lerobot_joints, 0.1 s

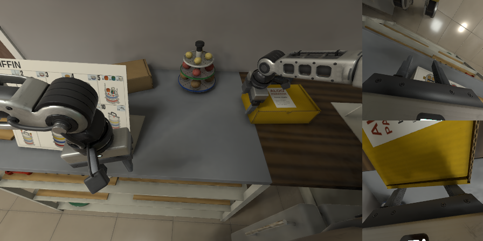R joints 83 50 -109 71 85 -54 -54, 555 -367 49, 23 -4 -97, -96 17 -24, 90. L joints 96 38 -106 131 -95 77 -87, 299 110 147, 0 0 -100, 0 100 0, 50. Torso joints 466. Base. Head -10 50. Camera 116 -13 515, 63 -11 -77, -17 -98 0
{"right_j1.pos": 83.0, "right_j2.pos": 49.8, "right_j3.pos": -108.6, "right_j4.pos": 71.4, "right_j5.pos": 84.9, "right_j6.pos": -54.4, "right_j7.pos": -54.3, "right_grip.pos": 81, "left_j1.pos": 96.1, "left_j2.pos": 38.2, "left_j3.pos": -106.3, "left_j4.pos": 131.5, "left_j5.pos": -94.8, "left_j6.pos": 77.4, "left_j7.pos": -86.9, "left_grip.pos": 46, "t1.pos": 466.1, "forward.pos": 0.0, "left.pos": 0.0, "turn_left.pos": 0.0, "pan.pos": -10.1, "tilt.pos": 50.1}

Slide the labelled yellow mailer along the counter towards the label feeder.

{"right_j1.pos": 82.1, "right_j2.pos": 52.8, "right_j3.pos": -108.3, "right_j4.pos": 65.8, "right_j5.pos": 89.3, "right_j6.pos": -52.6, "right_j7.pos": -64.2, "right_grip.pos": 81, "left_j1.pos": 96.0, "left_j2.pos": 38.1, "left_j3.pos": -106.3, "left_j4.pos": 131.4, "left_j5.pos": -94.9, "left_j6.pos": 77.4, "left_j7.pos": -86.8, "left_grip.pos": 46, "t1.pos": 466.7, "forward.pos": 0.0, "left.pos": 0.0, "turn_left.pos": 0.0, "pan.pos": -10.1, "tilt.pos": 50.0}
